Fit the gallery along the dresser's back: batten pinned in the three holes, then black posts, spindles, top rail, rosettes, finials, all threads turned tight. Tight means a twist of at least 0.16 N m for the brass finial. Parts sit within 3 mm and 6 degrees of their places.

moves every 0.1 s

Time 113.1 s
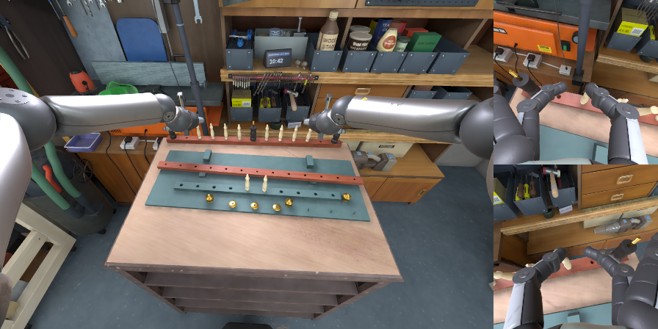C548 R571631422518561577598498480023t500478645i523601631m500519646r477600632e594548308 L442632427490561579599501512025t500523646i523397629m500480646r477398629e408550317 E503548

L501495498t500501500
Lt500498499
hold
R500499498 L500498498t500498499
R499497492 L500495490
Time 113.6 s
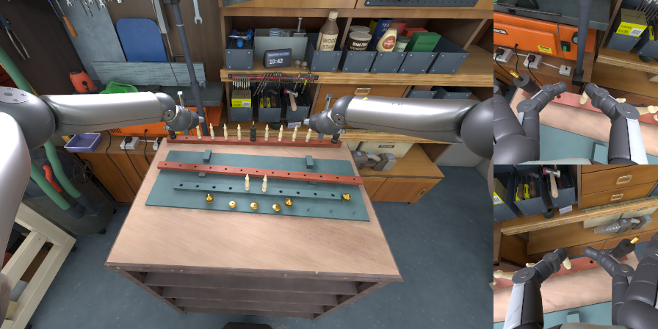C548 R571630421518561577598498480022t500479645i523601631m500519646r477600632e594548308 L442631427490561579599501512024t500522645i523397629m500480646r477398629e407550317 E503548

R498493485 L502492480
R494491475500499500500 L510492468500502500500
R489491467500498500500 L520494459500504500500
R483494462500497500500 L528496455500505500500
R478498461500496501500 L533499454500505500500
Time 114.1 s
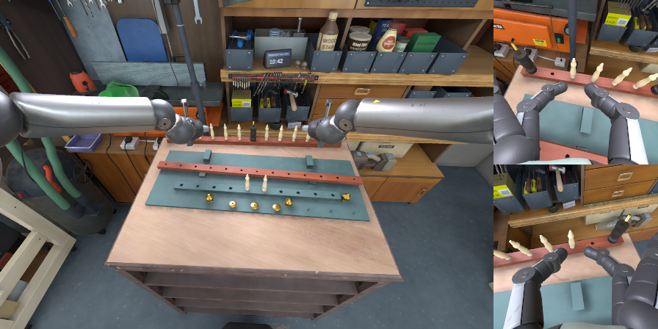C548 R565627406515561578599498483022t500479645i523601631m500519646r477600631e602543304 L452628408495561579600501506024t500522645i523397629m500480646r477398629e400546313 E503548

R477499461500495501500 L533500456499505500500
R476499461499495501500 L534500457499505500500
R476499461499495500500 L534500456500505500500
R475498461500495500500e501494498 L534501455500506500500
R476498461500495501500 L533500455499506499500
